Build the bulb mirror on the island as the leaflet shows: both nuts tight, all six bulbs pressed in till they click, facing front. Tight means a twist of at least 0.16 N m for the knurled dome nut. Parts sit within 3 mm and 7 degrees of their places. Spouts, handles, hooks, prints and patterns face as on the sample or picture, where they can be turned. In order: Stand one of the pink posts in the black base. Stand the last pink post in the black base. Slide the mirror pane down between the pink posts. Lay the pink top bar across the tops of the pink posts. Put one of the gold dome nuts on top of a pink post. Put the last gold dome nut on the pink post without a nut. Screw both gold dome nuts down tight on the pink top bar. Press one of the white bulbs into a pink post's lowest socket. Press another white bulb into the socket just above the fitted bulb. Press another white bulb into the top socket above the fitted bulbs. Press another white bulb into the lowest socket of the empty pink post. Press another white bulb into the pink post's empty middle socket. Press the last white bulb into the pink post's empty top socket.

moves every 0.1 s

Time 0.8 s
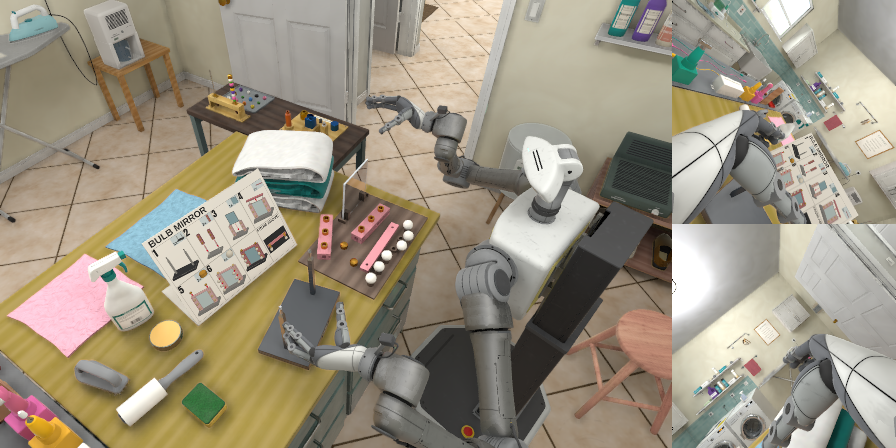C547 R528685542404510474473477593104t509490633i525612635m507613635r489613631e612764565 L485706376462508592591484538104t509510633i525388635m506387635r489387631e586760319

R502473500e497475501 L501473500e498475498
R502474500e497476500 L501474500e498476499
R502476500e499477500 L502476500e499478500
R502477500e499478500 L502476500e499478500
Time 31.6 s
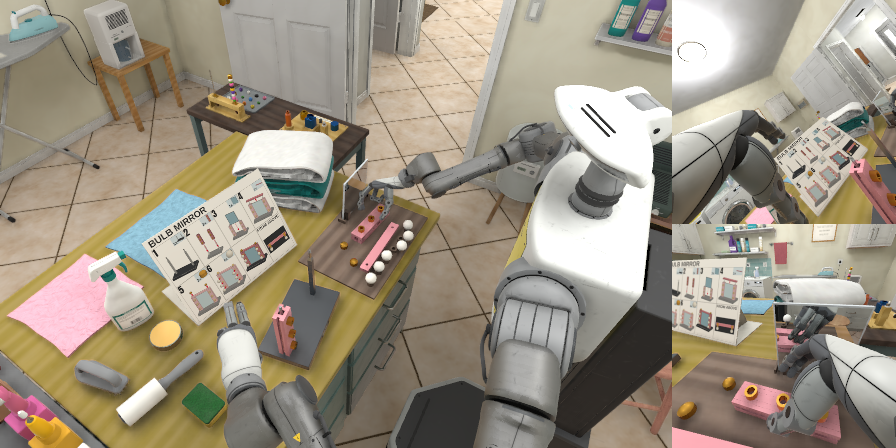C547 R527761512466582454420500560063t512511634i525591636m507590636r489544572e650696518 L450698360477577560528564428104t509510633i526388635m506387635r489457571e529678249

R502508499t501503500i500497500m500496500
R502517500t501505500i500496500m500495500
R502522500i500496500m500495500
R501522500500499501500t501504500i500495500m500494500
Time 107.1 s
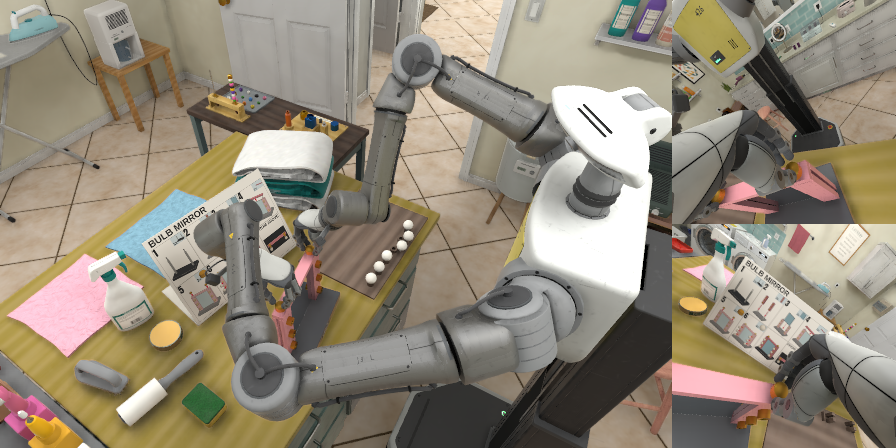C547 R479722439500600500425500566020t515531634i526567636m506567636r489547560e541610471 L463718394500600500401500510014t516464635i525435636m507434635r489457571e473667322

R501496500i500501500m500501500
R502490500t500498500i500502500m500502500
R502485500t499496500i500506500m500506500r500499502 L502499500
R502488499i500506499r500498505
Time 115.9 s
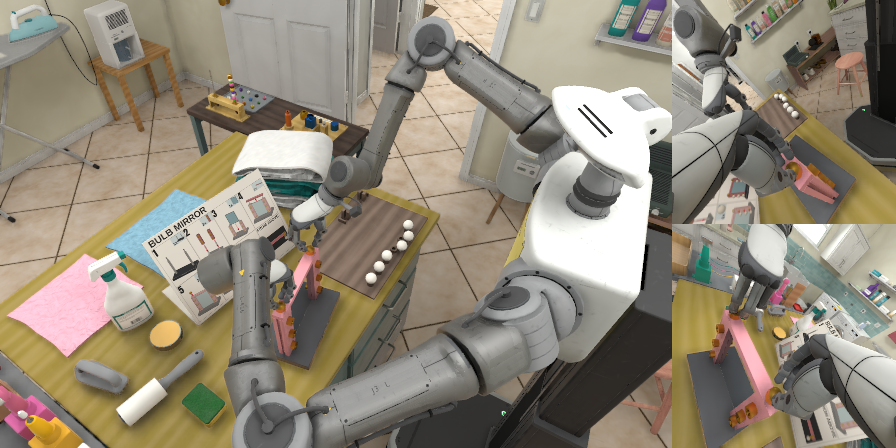C547 R479718438500600501406500466013t516536635i526566635m507565635r489544571e553609490 L463718394500600498444498417013t516464634i526435635m507435636r489457571e478658298

R502500502498447500500 L501499499501447500500
R502500502499450500500e496517505 L502499500501450501500
R502499501499452500500 L503499501501452501500e512507479
R502500502499451499500 L503499501502451501500
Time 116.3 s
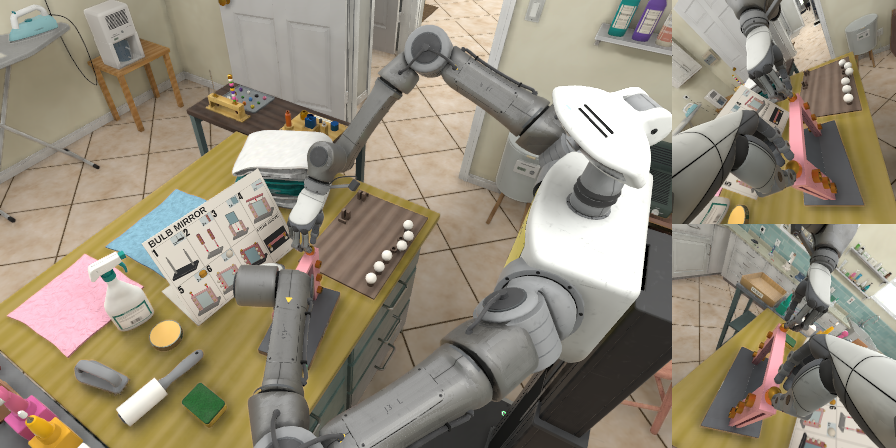C547 R479718438499600501453500412014t516536635i526566635m507565635r489544571e552614493 L463718394500600498514498401013t516464634i526435635m507435636r489457571e484656285

R502500501499449499500 L503499501502449501500
R501499500499446500500e474535479 L502499502501446501500
R501499500500443500500e472544475 L501499502501443501500
R502500502501443499500 L501499502500443502500
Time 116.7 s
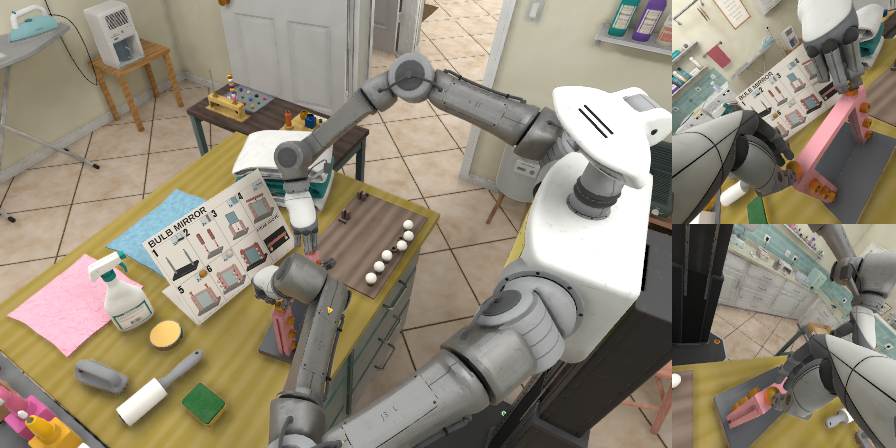C547 R479718438498600500530500405014t516536635i526566635m507565635r489544571e544627485 L463718394501600500580499440013t516464634i526435635m507435636r489457571e485669288

R502503502501454498500 L502501502500453502500
R502508500500475499500 L502507501500475501500
R503510499500503499500 L503510500499502501500
R503505499501531500500 L503506500499531501500
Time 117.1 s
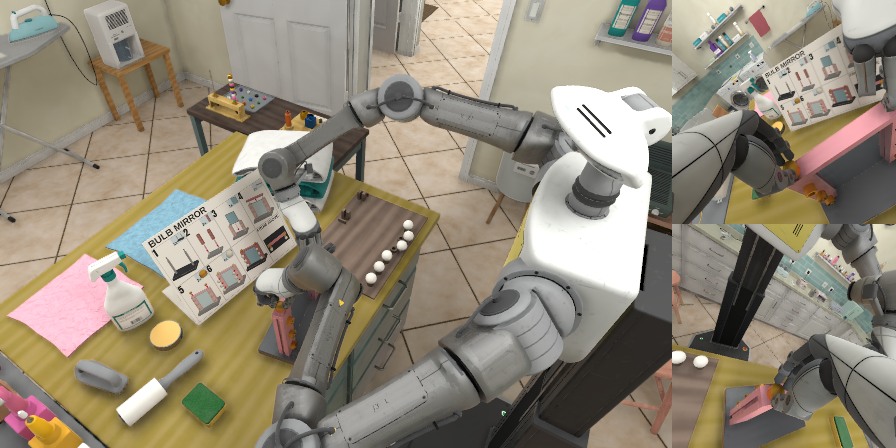C547 R479720438500600500549500413015t516534635i526566635m507565635r489544571e538635477 L463720395500600500591500459013t516463634i526435635m507434636r489457571e483677296

R503502500500550500500 L502503500499550500500t500501501
R503502501499557500500 L501503500500557500500t500501501m500501499
R502501501499556500500t501503499i500500501 L501502500500556500500
R502501501499552500500 L501502499501552499500e496457495
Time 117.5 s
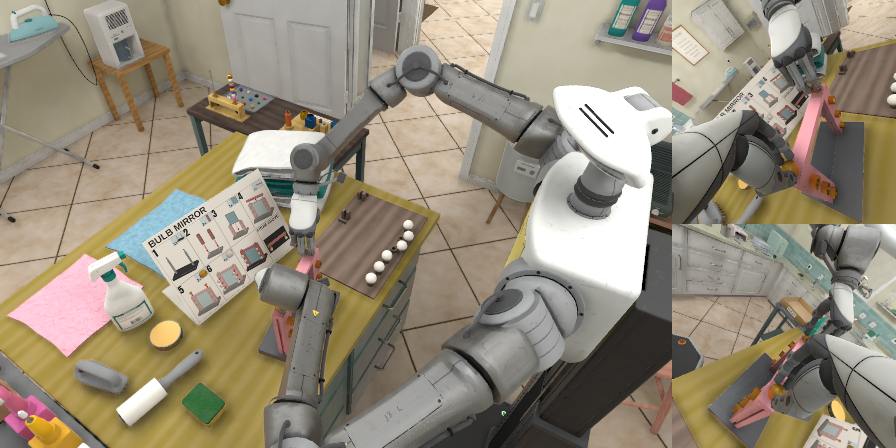C547 R479721439500600501473501404016t516533635i526566636m507566635r489544571e548626493 L463721394499600498534499406016t516466635i526435635m507434635r489457571e486664284

R502500500499549501500t501504499 L500502499501549499500i499500500
R502500500499548501500 L500501499501546499500t500498500
R502500500499547501500t501504499 L500501499500546500500
R502501499500548500500t501505499i500499499 L501501500500548499500
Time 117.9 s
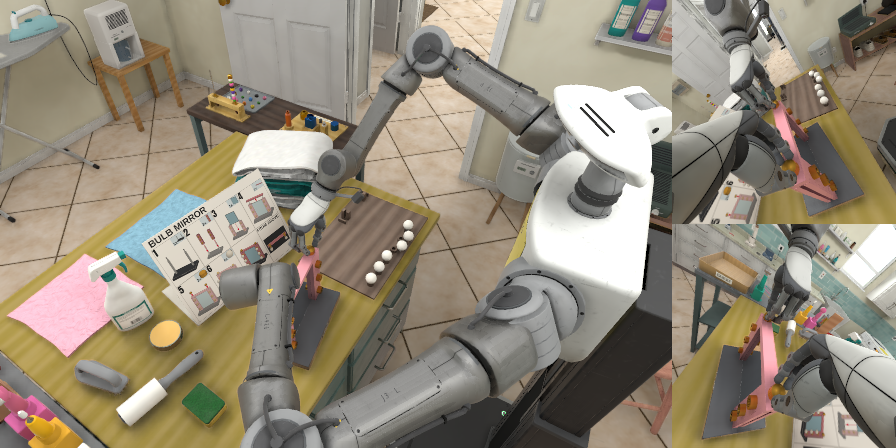C547 R479721439500600499418500443016t516534634i526567636m507566636r489544571e553616495 L463721394499600499468499405016t516466635i525434636m507433635r489457571e482652289

R501501499500553500500e489475471 L501501500500553499500t501497500m500502501
R500500499500557500500i500498499e485483468 L501501500500557499500t501497499
R501500500501558500500m501500500e483496472 L502501501500558499500
R502500500502557500500t501506499 L502501501499558499500
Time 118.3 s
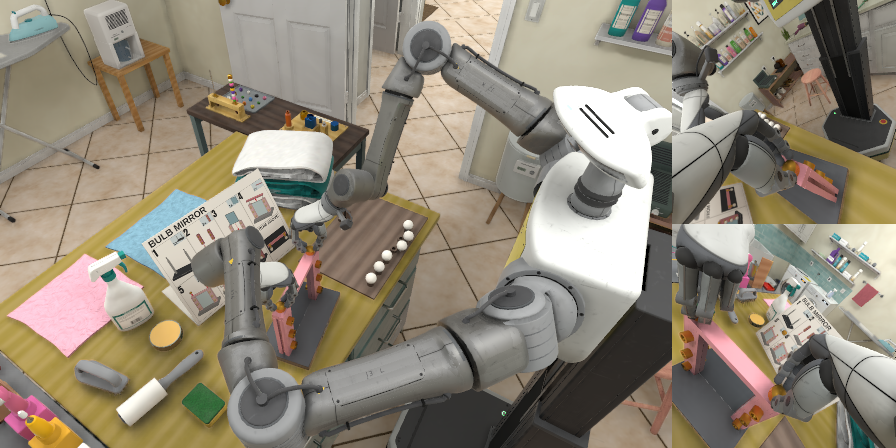C547 R479721439500600498402501520016t516533635i526565635m507566635r489544571e549609483 L463721394499600501409500458016t516467635i525434636m507435636r489457571e475657306

R503501501502557500500t501507499i500501501 L502501501499558500500t501496499e487502558
R503497500502545500500 L502498501499546500500t501495499i501501500
R503491499502523500500t501507498m499499500 L502492501499523500500
R502490500501507500500t501506498i500499499 L502490501
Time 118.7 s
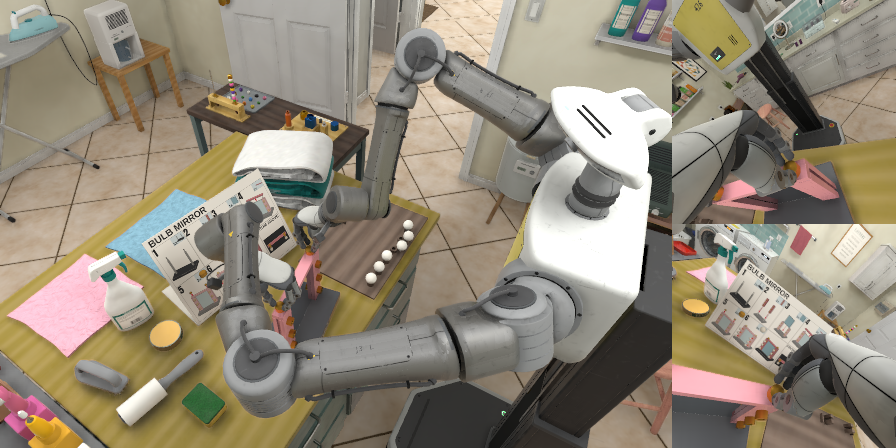C547 R479719438500600500424500565011t517539634i526566636m507566636r489544571e543607470 L463719394500600501400500509012t516463634i526435636m507435636r489457571e471657321

R502493500 L503492501499501500500t501496499
Rt499497501 Lt500501500m500500499
Rt499496501
Rt499496501 Lt499503501m500499500
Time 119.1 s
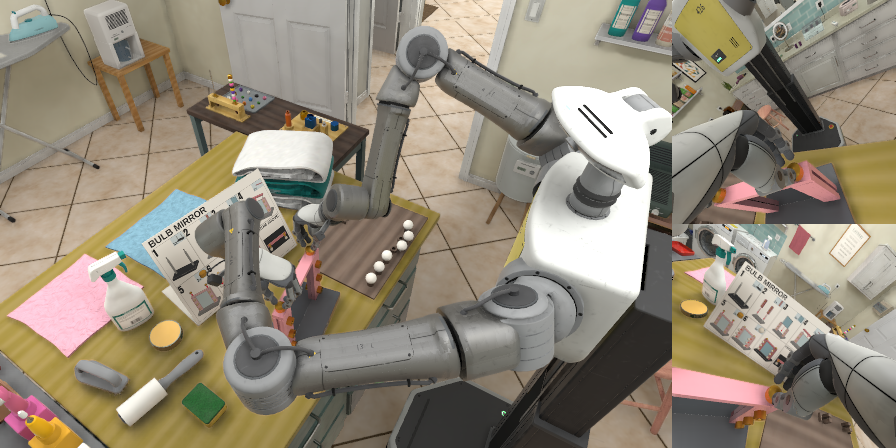C547 R479718438500600500425500566012t516537634i526565635m507565635r489544571e543606470 L463718394500600500400500509012t516463634i526435636m507435635r489457571e471656322

hold
Lt500501500
L502499501
L502499502
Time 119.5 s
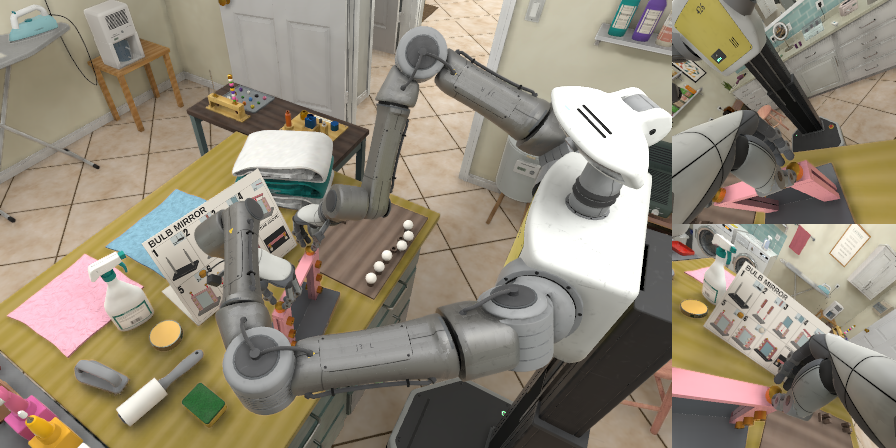C547 R479718438500600500425500566013t516536634i526565635m507565635r489544571e543606470 L463718395500600500400500509014t516464634i526435636m507435635r489457571e471656322

R502499501
hold
hold
R501499500500477500500e507501517 L502499500500477501500
R501499500500454500500 L502499500500454501500
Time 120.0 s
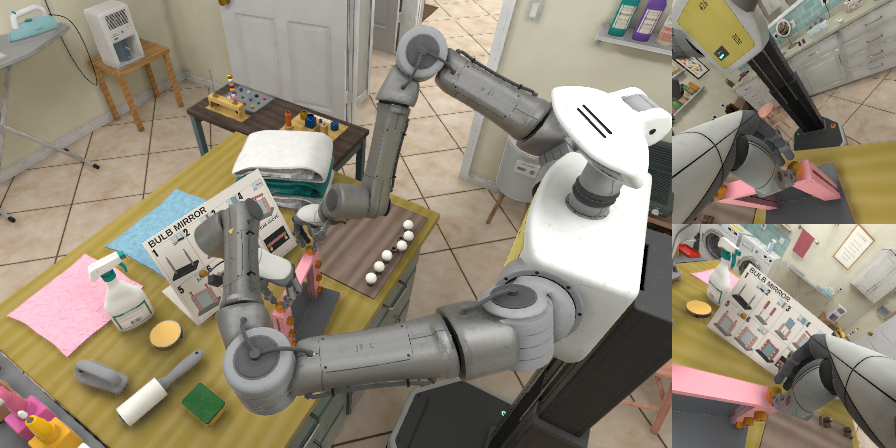C547 R479718438500600500417500556013t516536634i526565635m507565635r489544571e544605472 L463718395500600500400500497014t516464634i526435636m507435635r489457571e472656320

R503499501500444500500e523510550 L502499499500443500500e511494453
R504499501499443501500e523514547 L502499500501442500500
R503499502499442500500e519515538 L501498500501443500500
R502500502499443500500 L501499499501444500500
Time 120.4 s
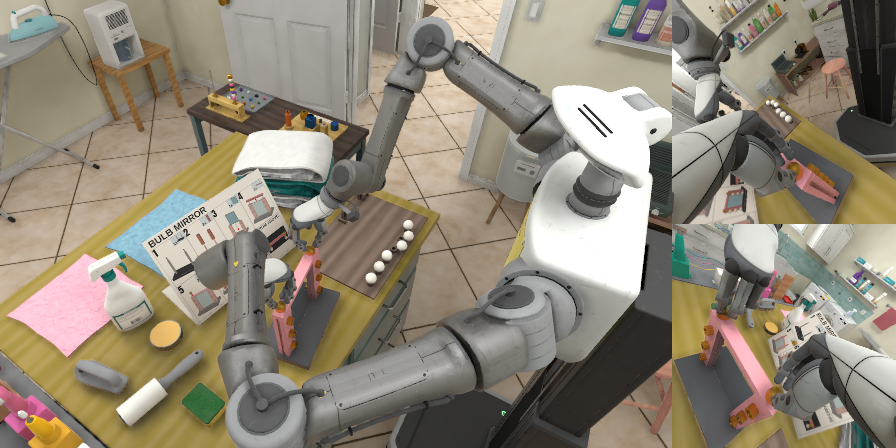C547 R479718438500600501403501478013t516536634i526565635m507565635r489544571e553609489 L463718395500600498434498425014t516464634i526435636m507435635r489457571e477652300

R502499501498448500500 L501499499502448501500
R502499501498453500500 L502500500502452501500
R502499501499455500500e491517498 L503499501502455500500e511505479
R502499501499455500500e493513497 L504499501501456500500e510529483
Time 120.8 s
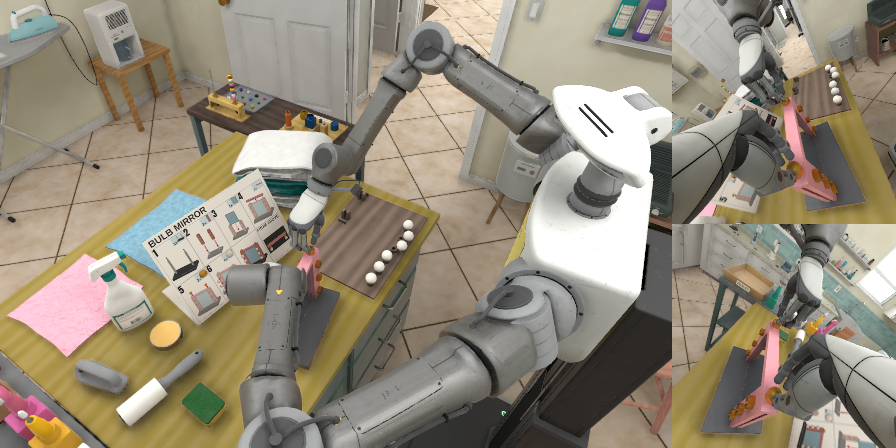C547 R479718438499600501441500419013t516536634i526565635m507565635r489544571e553614493 L463718394500600498500498400014t516464634i526435636m507435635r489457571e483648287

R501500501499454499500 L503499501501454501500e508543491
R500499500499449499500e476532481 L502499501501449501500
R501499500500445499500e475542479 L502499501501445501500
R502499502500444499500 L501499501501443502500
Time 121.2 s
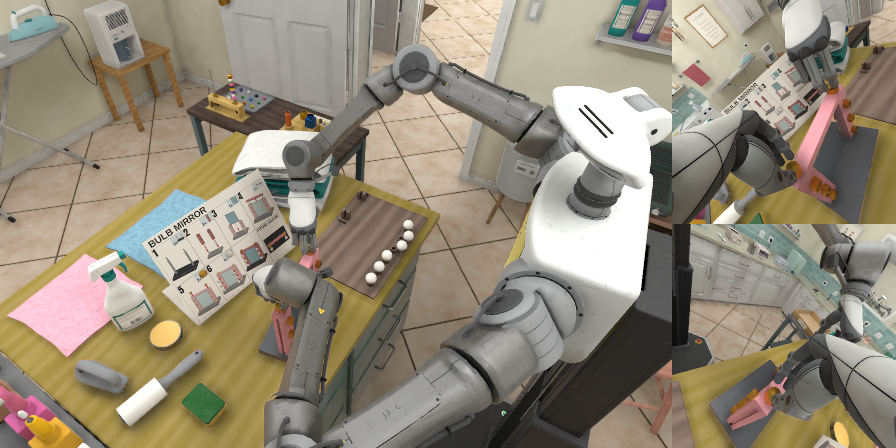C547 R479718438499600500510500400013t516536634i526565635m507565635r489544571e545625487 L463718394502600499566498425014t516464634i526435636m507435635r489457571e485664286

R502501502500446499500e471544463 L502499502500445502500
R502505500500464499500 L502504501500464501500
R502510500501488499500 L502509500499488501500
R502508500501518500500 L503508499499518501500
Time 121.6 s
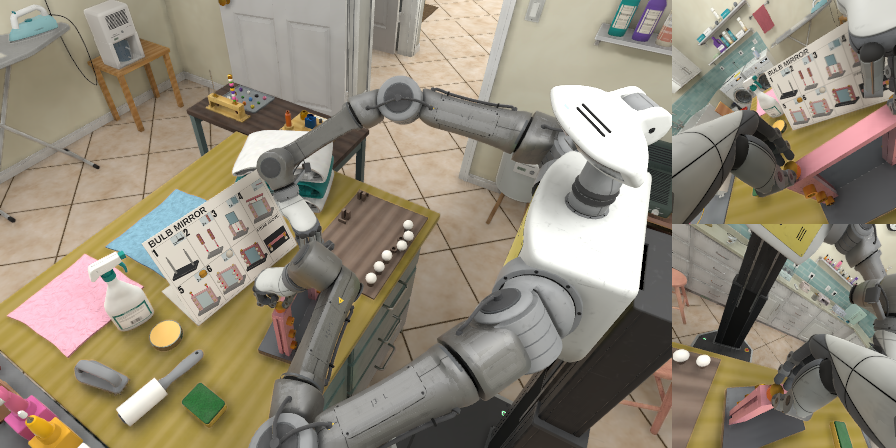C547 R479720439500600499557499418013t516536634i526565635m506565635r489544571e537636477 L463720395501600500595500468014t516465634i526435636m507435635r489457571e482675297

R503505500501542500500 L503504500499542500500
R503502501500554500500 L502502500500555500500i499500500
R502501501499557500500i499500501m500501500 L501502500500557499500
R502501501499554500500t500502500 L501502499501553499500
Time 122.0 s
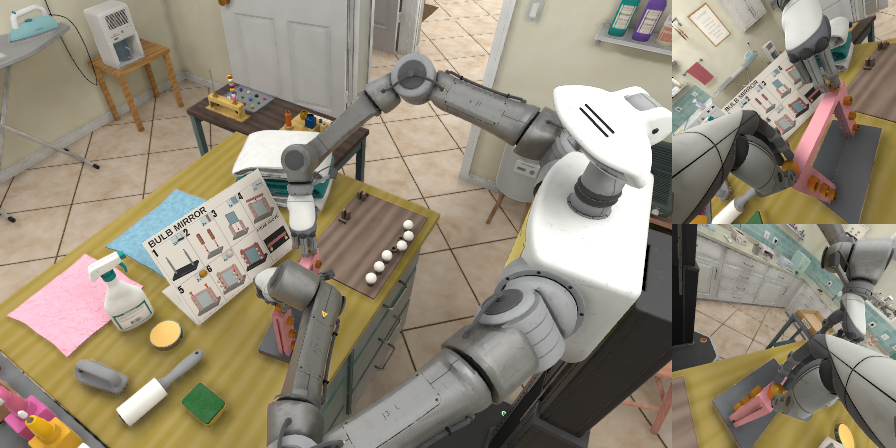C547 R479721439500600501492501400015t516534634i526566635m506565635r489544571e547629492 L463721394500600498552498414016t516465634i526434636m507433636r489457571e485663285

R502501500499550501500 L501502499501549499500
R502501500499547501500t500503500m501500500 L500502499501546499500t500498500m500502499
R502501500499546501500 L500501500501545499500i500501499
R501501499500547500500i500499499 L500501500501546499500
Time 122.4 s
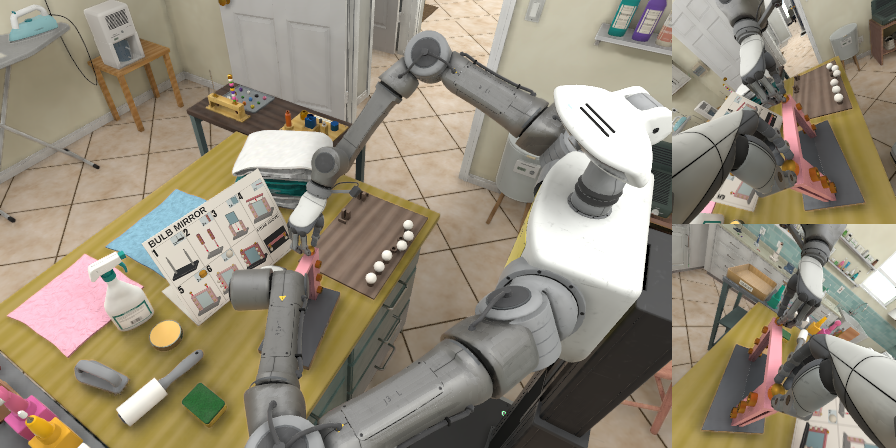C547 R479721439500600500430500429016t516534635i525566636m507566635r489544571e553618495 L463721394500600499486499401016t516466635i525434636m507434635r489457571e482652288

R501501498500550500500t501503499 L501501500501551500500t500497500
R501501498500555501500e486472463 L501501500500556499500
R501501499500557501500t501505499e484485465 L501501501500557499500m501502500
R501501501501558501500m499499500e483503475 L502501501500558499500
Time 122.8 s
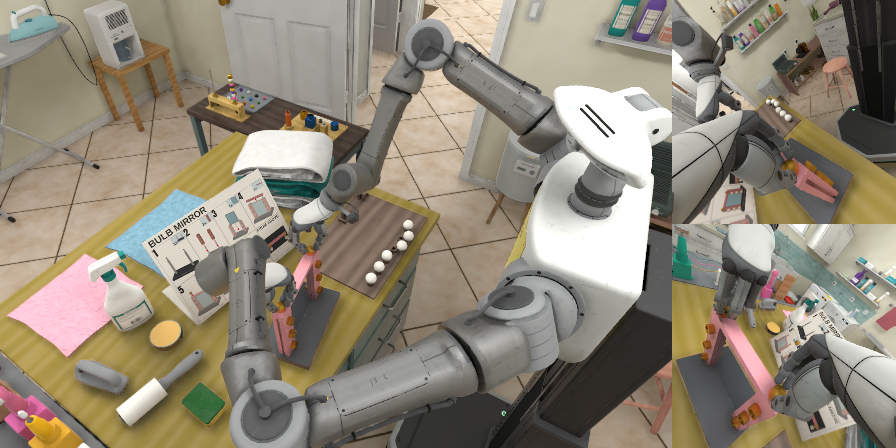C547 R479721438500600498400500498017t516533635i525565635m507566635r489544571e549607483 L463721394499600500421500439016t516465635i526434635m507433635r489457571e476656303

R502501502502558500500e480512476 L502501501499558499500t501497499m500503500e486505557
R503501502502555499500t501507498 L502500502499555500500e489499554
R503496500502536499500t501507498 L502495501499537500500i500501500
R502490499502513500500t501507498 L502490500499513500500t501496499
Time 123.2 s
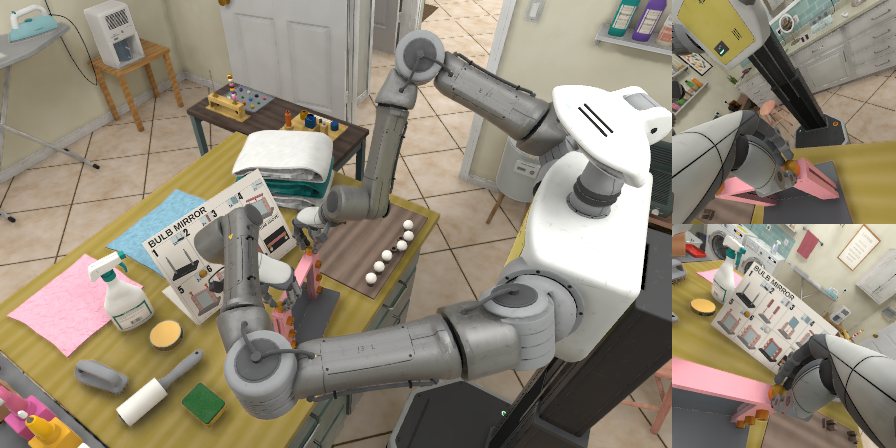C547 R479721439501600499423501563015t516534634i525566635m506566636r489544571e542609472 L463720394500600501400500506015t516466635i526435635m507434636r489457571e471656321

R502490500501483501500 L503491501499483500500t501496499m500503499
R503495500500458501500t500501500e517502535 L503495501499458500500t500499500
R503498501500446500500t499497501e522508545 L503498501500446500500t500502501m500499500
R503499501500443500500t499496501e522512543 L502498500501443500500i500499500m500498500
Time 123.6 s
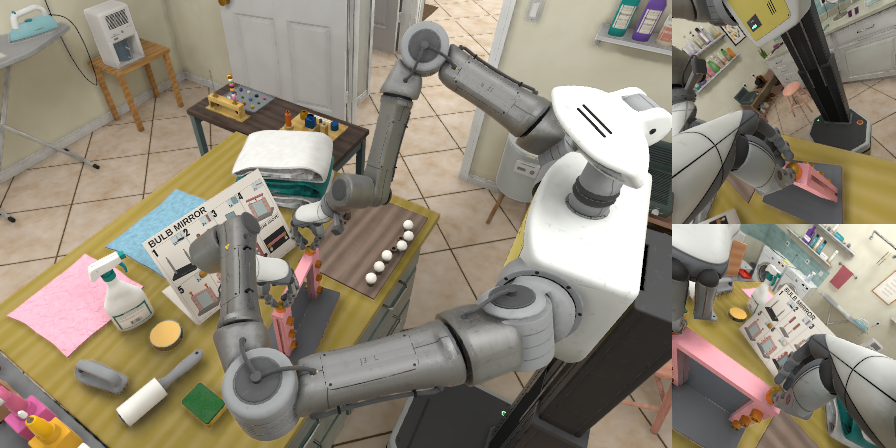C547 R479718438500600501402500522011t517538634i525565635m506565635r489544571e548608482 L463718395500600499408500460011t516463634i526435635m507436635r489457571e474654310

R502499501499442500500 L501499499501442500500
R502500501499442500500 L500500499501442500500
R502499501498447500500 L501499500501446501500
R502499502498451500500 L502499500501451501500
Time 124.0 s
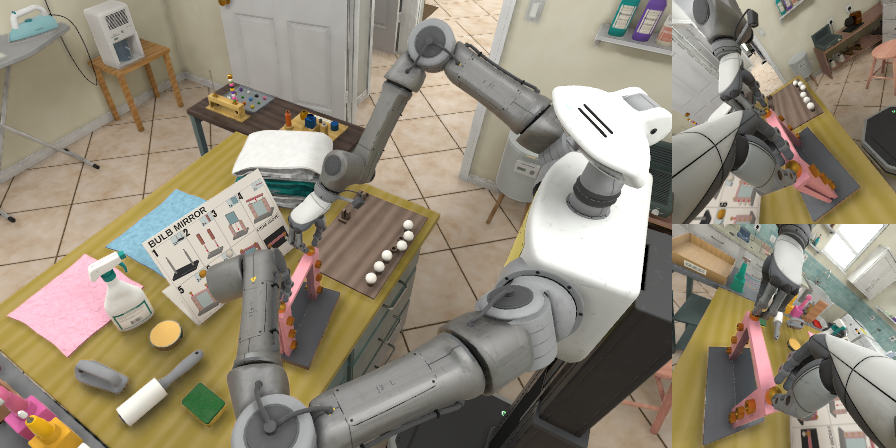C547 R479718438500600501417501444013t516536634i525565635m506565635r489544571e554611493 L463719394500600498467498406014t516464635i526434635m507435635r489457571e480649292

R502499502499453500500e491515497 L503498501502454500500e512508477
R502499501499453500500 L504499501502454500500e512535482
R501500501499452499500 L503499501501452501500e509545490
R501499500499448499500e476535483 L501499501501448501500
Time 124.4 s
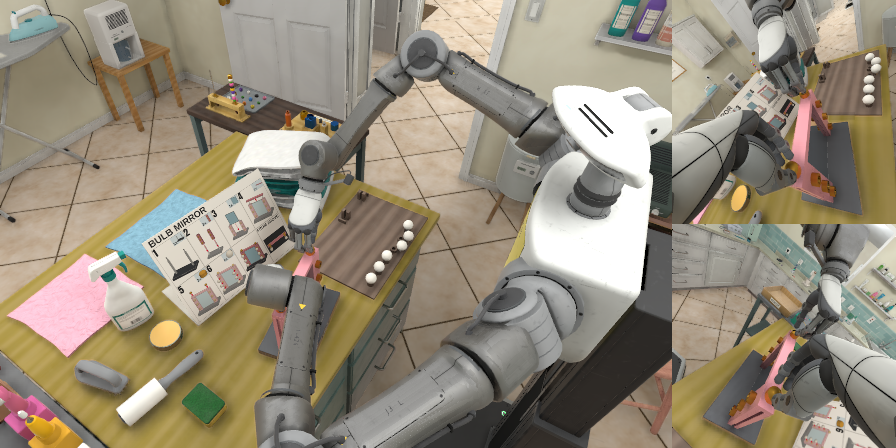C547 R479718438499600500472500404013t516536634i525565635m506565635r489544571e549618490 L463719394501600498533498406014t516464635i526434635m507435635r489457571e485658284

R501499500500445499500e473543478 L501499501501444502500
R502500502500444499500e471546470 L501499502500443502500
R502501502500447499500 L502499502500446501500
R502506501500466499500 L502504501500466501500
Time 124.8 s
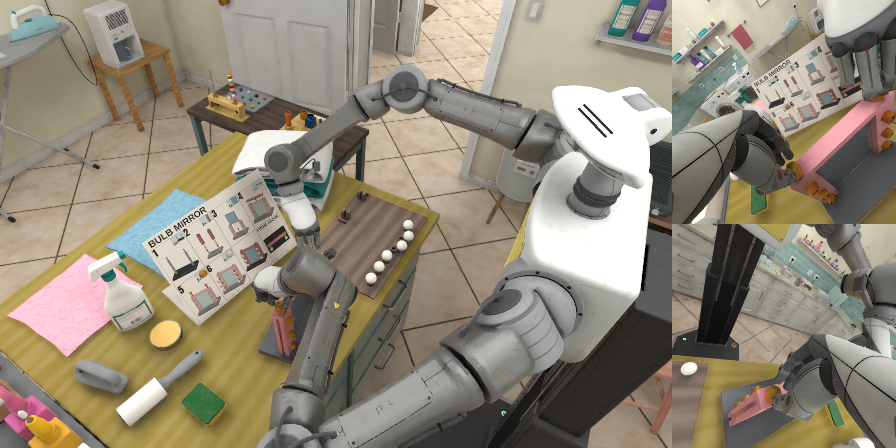C547 R479718439499600499549500413013t516536634i525565635m506565635r489544571e539633479 L463719394502600500591499458014t516464635i526434635m507435635r489457571e483673294

R502510499501491499500 L502509501499491502500
R503507499501521500500 L503508500499521501500
R503503500501544500500 L503504500499544500500t500500499
R503502501500555500500 L502502500500555500500t500499499
